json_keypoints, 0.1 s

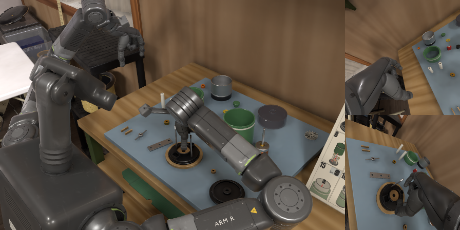R 442 -2 81, 1 0 -100, 73 68 0, 26, tips 17 19 106, 16 76 108, 6 44 68, -10 41 60, -22 40 55. L 507 313 219, 0 -1 -100, -99 -14 0, 51, tips 15 -1 125, 15 -91 125, 6 -44 74, -10 -40 66, -22 -39 60. Base. Camera -84 -587 745, 52 62 -59, 74 -67 -6
{"right": {"points": [440.8, -1.5, 201.1, 424.8, -17.5, 81.1, 458.4, 13.5, 81.2], "thumb": [16.8, 19.1, 106.4], "index": [16.1, 75.6, 108.4], "middle": [6.2, 44.0, 68.4], "ring": [-9.8, 41.5, 60.0], "little": [-21.8, 40.2, 54.7]}, "left": {"points": [507.0, 313.7, 338.6, 471.6, 308.2, 218.7, 541.6, 317.9, 218.4], "thumb": [15.4, -1.5, 124.7], "index": [15.4, -90.6, 125.5], "middle": [6.4, -43.6, 74.2], "ring": [-9.9, -39.9, 66.1], "little": [-21.7, -39.4, 59.9]}, "base": [0.0, 0.0, 0.000]}

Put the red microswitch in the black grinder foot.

{"right": {"points": [441.6, -15.2, 234.0, 424.2, -29.9, 114.0, 458.5, -0.4, 114.0], "thumb": [16.7, 19.2, 106.4], "index": [16.1, 74.7, 107.7], "middle": [6.2, 44.0, 73.4], "ring": [-9.8, 41.5, 62.0], "little": [-20.8, 39.2, 58.7]}, "left": {"points": [526.5, 280.1, 322.0, 499.8, 272.2, 202.0, 553.4, 288.0, 202.1], "thumb": [15.4, -12.5, 124.7], "index": [15.4, -78.6, 125.5], "middle": [6.4, -43.5, 74.8], "ring": [-9.7, -39.9, 66.3], "little": [-21.5, -39.4, 59.7]}, "base": [-0.3, -0.1, 0.000]}
